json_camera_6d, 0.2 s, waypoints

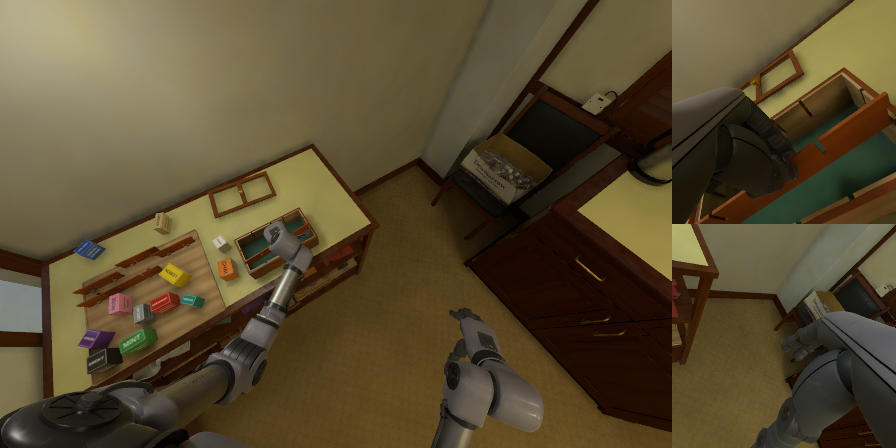R 318 301 610, 0 47 88, 34 -83 45, 96, tips 15 -12 123, 26 105 124, 5 106 125, -16 106 122, -40 102 103. L -206 56 900, -2 41 91, 56 76 -33, 0, tips 15 -41 124, 21 -54 125, 5 -53 124, -12 -43 55, -28 -40 51. Base. Camera 1783, 0 -47 -88
{"right": {"position": [0.318, 0.301, 0.610], "rotation": [-0.941, -0.299, 0.159, 0.338, -0.829, 0.445], "gripper": 0.096, "thumb": [0.015, -0.012, 0.123], "index": [0.026, 0.105, 0.124], "middle": [0.005, 0.106, 0.125], "ring": [-0.016, 0.106, 0.122], "little": [-0.040, 0.102, 0.103]}, "left": {"position": [-0.206, 0.056, 0.900], "rotation": [0.831, -0.499, 0.246, 0.556, 0.761, -0.334], "gripper": 0.000, "thumb": [0.015, -0.041, 0.124], "index": [0.021, -0.054, 0.125], "middle": [0.005, -0.053, 0.124], "ring": [-0.012, -0.043, 0.055], "little": [-0.028, -0.040, 0.051]}, "base": [0.000, 0.000, 0.000]}

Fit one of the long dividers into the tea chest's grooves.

{"right": {"position": [0.319, 0.301, 0.610], "rotation": [-0.940, -0.300, 0.161, 0.340, -0.828, 0.445], "gripper": 0.096, "thumb": [0.015, -0.012, 0.123], "index": [0.026, 0.105, 0.124], "middle": [0.005, 0.106, 0.125], "ring": [-0.016, 0.106, 0.122], "little": [-0.040, 0.102, 0.103]}, "left": {"position": [-0.205, 0.060, 0.905], "rotation": [0.863, -0.454, 0.222, 0.505, 0.790, -0.349], "gripper": 0.000, "thumb": [0.021, -0.077, 0.103], "index": [0.019, -0.031, 0.113], "middle": [0.005, -0.037, 0.114], "ring": [-0.012, -0.043, 0.055], "little": [-0.027, -0.039, 0.051]}, "base": [0.000, 0.000, 0.000]}
